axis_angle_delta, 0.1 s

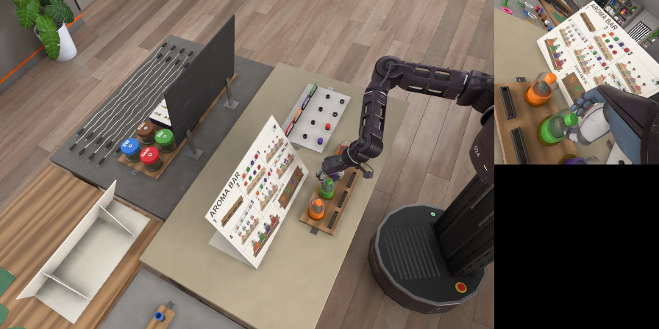R 560 -53 104, 4 0 -100, 100 -5 4, 27, tips 13 20 104, 20 60 106, 5 60 105, -9 35 51, -19 34 46. Base. Camera 798 572 1201, 3 -55 -83, -99 7 -8

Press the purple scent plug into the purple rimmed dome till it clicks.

position: 0.0 -0.1 1.8; rotation: -0.05 -0.99 0.16 0.1; gripper: 2.7; thumb: 0.0 0.0 0.0; index: -0.1 -0.1 0.0; middle: 0.0 0.0 0.0; ring: 0.0 -0.1 0.3; little: 0.1 -0.1 0.2
base: 0.0 0.0 0.0
